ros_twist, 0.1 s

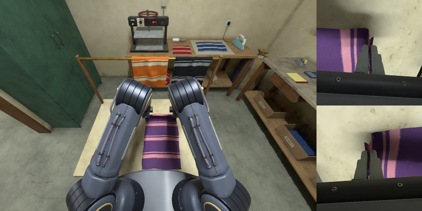R 562 -120 885, 25 0 -97, -97 0 -25, 3. L 561 81 884, 25 0 -97, 97 0 25, 3. Base. Head 0 50. Camera 51 0 1599, 64 0 -77, 0 -100 0

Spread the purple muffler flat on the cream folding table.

right_twist: {linear: {x: -0.107, y: 0.000, z: 0.008}, angular: {x: 0.00, y: -0.31, z: 0.00}}
right_gripper: {position: 0.005}
left_twist: {linear: {x: -0.108, y: 0.000, z: 0.007}, angular: {x: -0.01, y: -0.31, z: 0.00}}
left_gripper: {position: 0.005}
cmd_vel: {linear: {x: 0.000, y: 0.000}, angular: {z: 0.00}}
head: {pan: 0.00, tilt: 0.00}
